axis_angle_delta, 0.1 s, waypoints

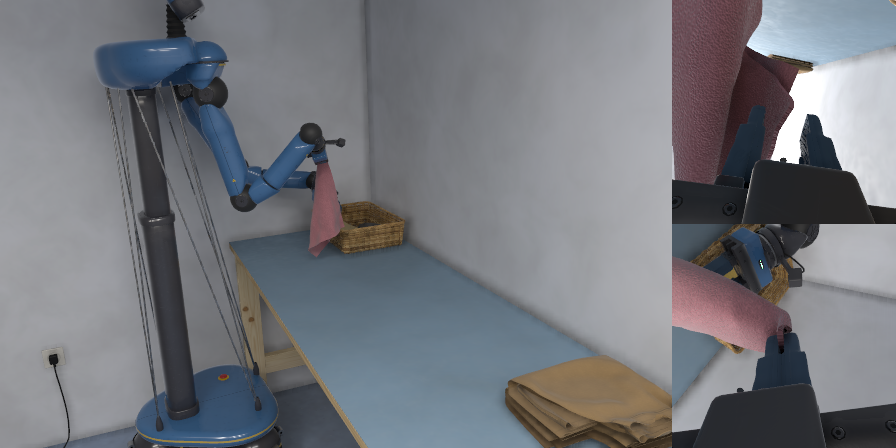R 469 -204 422, 46 72 -53, 6 57 82, 3. L 532 -136 208, -1 -94 -35, 100 -1 0, 33. Base. Camera -343 -2194 788, 38 88 -28, 91 -41 -5

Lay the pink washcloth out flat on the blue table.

right position: 0.1 0.0 0.0; rotation: -0.23 0.51 -0.83 0.4; gripper: 0.0
left position: 0.0 -2.0 -0.9; rotation: 0.80 0.18 -0.57 0.7
base: 0.0 0.0 0.0
